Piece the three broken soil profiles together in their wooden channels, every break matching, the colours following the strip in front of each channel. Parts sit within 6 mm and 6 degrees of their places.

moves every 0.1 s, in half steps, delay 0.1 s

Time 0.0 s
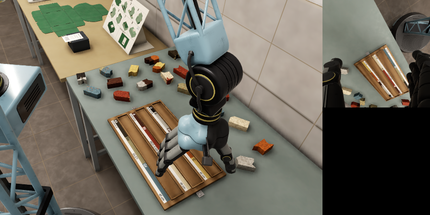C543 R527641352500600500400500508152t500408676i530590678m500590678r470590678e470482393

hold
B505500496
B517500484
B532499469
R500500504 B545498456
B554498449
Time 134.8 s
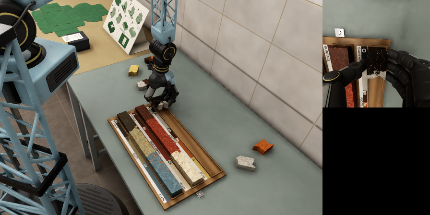C543 R507704481501600501586499552039t500468675i530530678m500530678r470531677e495521472

R498502498
R498538500502500496500
R500546504
R498528502
R496508502
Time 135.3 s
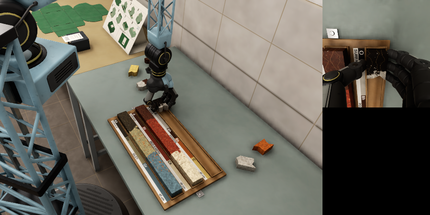C543 R507708481507600505586492551039t500468675i530530678m500530678r470531677e496524474

R498502504
hold
hold
hold
Rt500508498i500496499m500495499r500495499
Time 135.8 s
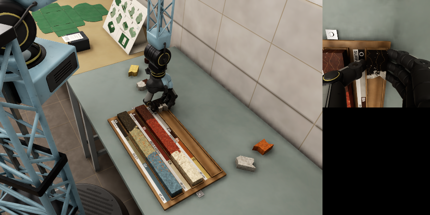C543 R507709481507600505586491551039t500468675i530530678m500530678r470531677e496525475

R500498502t500499500i500499500m500499500r500499500
Ri500501500m500501500r500501500
hold
R498500500t500500499i500502500m500501500r500502500
Rt500499500m500502500
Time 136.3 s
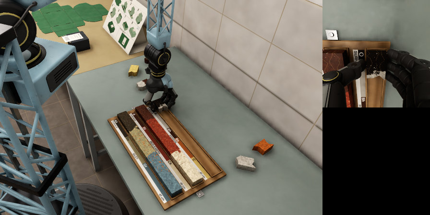C543 R507709481507600505586491551042t500466675i530532678m500532678r470532678e496525475

R500498500t500495500i500505500m500506500r500505500
R500484500t500491501i500508500m500509500r500508500
R500466500i500508500m500508500
R505452494t500494501r500505500
R511446489500498500500
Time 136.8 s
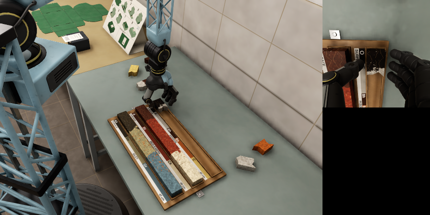C543 R507704481507600505586491551059t500459676i530540678m500541678r470540678e495522474

R531458475500492502500
R550476457498488502500
R571492437498482502500t500499500
R586498426500478502500
R590500420500478502500
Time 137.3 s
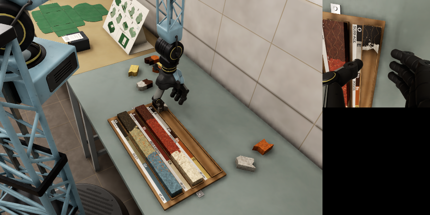C543 R519696470506600504579493560062t500457676i530541678m500542678r470542678e498514461

R593500417500478502500
R592500419498476502500
R594500419498476502500
R592500419500476502500
R592500419500478502500
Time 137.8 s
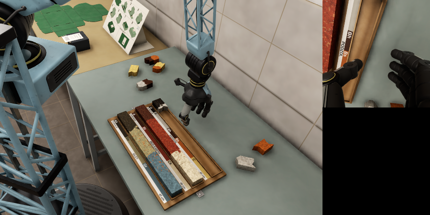C543 R541696451503600504566495575062t500456676i530541678m500542678r470542678e511518431

R592500419498478500500
R592500421498476500500
R590500418498476500500e516538401
R593498417498478500500
R592502419498478500500
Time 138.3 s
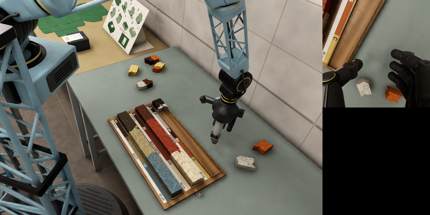C543 R566696429501600502548498588062t500456676i530541678m500542678r470542678e517526403

R590504422498478500500
R583506428498478498500
R573506433498482498500
R555508451498486498500
R537506469498490500500
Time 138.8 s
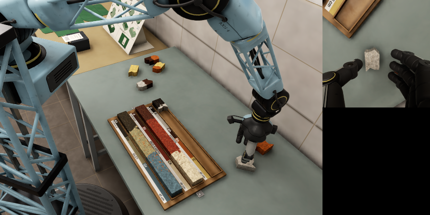C543 R591698407500600500528500596062t500456676i530541678m500542678r470542678e519540385

R520504484
hold
R500500500500500498500
hold
Rt500501500i500499500m500499500r500499500
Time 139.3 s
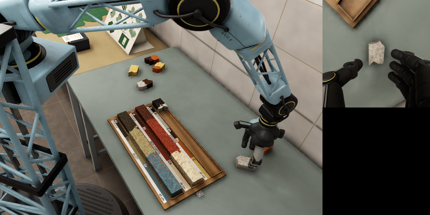C543 R594699404500600500525500597062t500456676i530541678m500542678r470542678e520544382

R498516500t500505500i500496500m500495500r500496500
R498538502500498500500t500508500i500492500m500492500r500492500
R498552502500496500500t500511500i500490500m500490500r500490500
R500550500t500502500i500499500m500499500r500499500
R500536500t500509498i500496499m500496499r500496499
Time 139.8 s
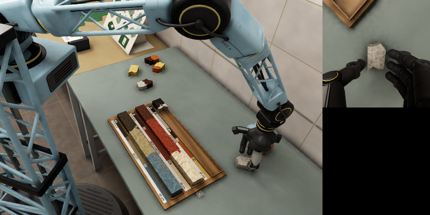C543 R594705404499600500524500597048t500463676i530534678m500535678r470535678e522550383

R498522502t500503500i500498500m500498500r500498500
Rt500504500i500496500m500495500r500496500
R498504500t500498501i500496501m500501501r500497501
Rt500505499i500499500m500498500r500499500
Rt500514496i500496499m500494498r500496499
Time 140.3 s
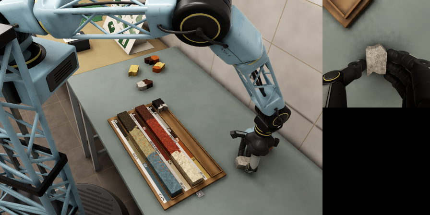C543 R594711404500600500523500597043t500467676i530530678m500532678r470530678e523554383

R500498500t500517494i500494498m500491497r500494498
R500482502t500513496m500492498r500496499e497490492
R500462502t500511497i500492498m500489498r500497500
R496448504500502498500t500509498i500492498r500499500
R489442507500504500500i500493498m500489498
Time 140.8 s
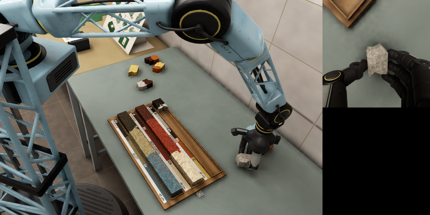C543 R594706404500600500524500597039t500471675i530531678m500533678r470525677e522551382

R470450523500508500500t500508498i500494499m500491498r500501500
R452460538500514500500t500508498i500495499
R430476555500522502500t500507498m500492498r500502500
R417488568500526502500
R408498573500528502500i500496499
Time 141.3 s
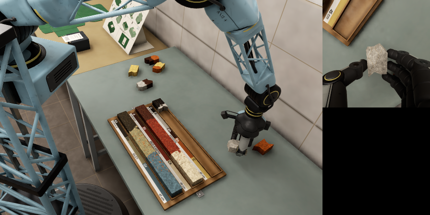C543 R582696414500600500536500593039t500470675i530531678m500533678r470526677e519535388

R408498573500528502500
R409498571500528502500i500495499
R407498571500526502500
R406500573500526502500
R408500573500528502500
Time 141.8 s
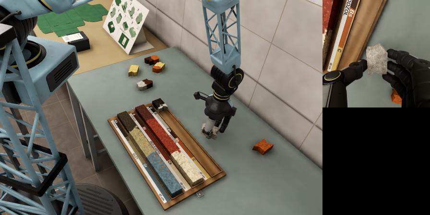C543 R557696433500600500559500581039t500470675i530531678m500533678r470527677e515523410

R409498571500528502500
R409498571500528500500
R407498571500528500500
R406500573500526502500
R417502566500524502500
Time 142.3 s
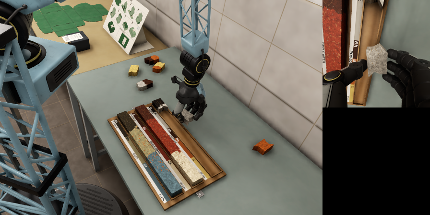C543 R533696452501600501578499562039t500470675i530531678m500533678r470527677e509516436

R428504557500522502500
R444506543500516502500
R461506528500510502500
R481504514500506502500
hold
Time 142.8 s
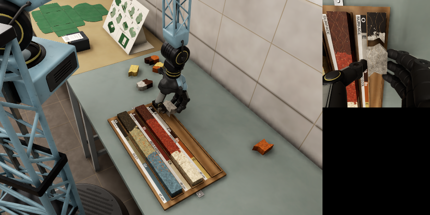C543 R518697464500600500587500550039t500470675i530531678m500533678r470527677e502515454

hold
R500498500
hold
R498508502500502498500
R494528503500506498500
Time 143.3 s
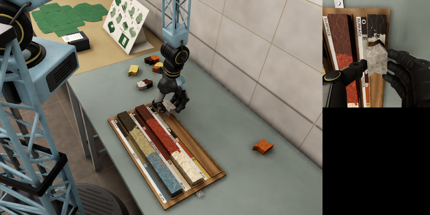C543 R517698465500600500587500549039t500470675i530531678m500533678r470527677e502515455

R491540505502508498500
R496538504
R498530502
R498522502
R498516504
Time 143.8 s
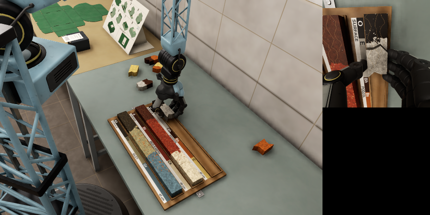C543 R516707466501600501589499545039t500470675i530531678m500533678r470527677e505523458

R498510504
hold
R498502502t500507499
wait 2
Rt500505499i500497499m500495499
Rt500501500i500499500m500499500
Rt500499500i500501500m500501500
Rr500501500
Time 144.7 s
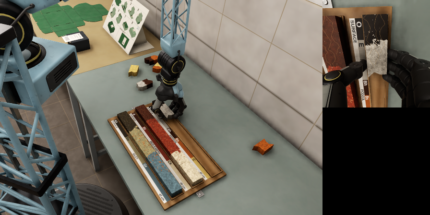C543 R516708466501600501589499545041t500469676i530531678m500533678r470527677e505525459

R498500500t500499500i500501500m500501500r500502500
Rt500499500i500501500m500501500r500502500
Rt500496499i500505500m500504500r500505500
Rt500491500i500508500m500507500r500509501
R500492500t500489500i500509500m500509500r500512501
R500476500m500505500r500513501
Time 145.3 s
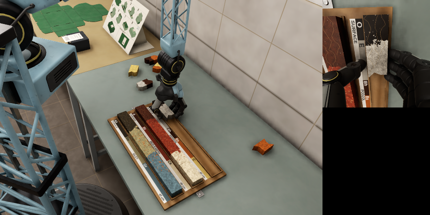C543 R515708466501600501589499545053t500463676i530538678m500539678r470533677e505525459

R498458504500498500500i500503500m500502500r500507501
R495448510500492500500r500502500
R490452523498480500500
R477470546498460500500r500499500
R465486571500440500500
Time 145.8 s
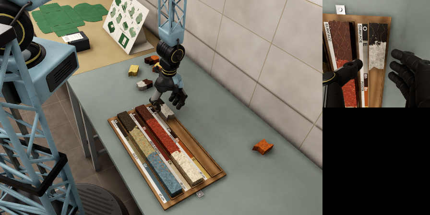C543 R514697470501600501584499555063t500456676i530541678m500542678r470542678e500516459

R453496594500420500500
R447498605498408500500
R443500609498404500500
R443502609500404500500
R445504607500406500500
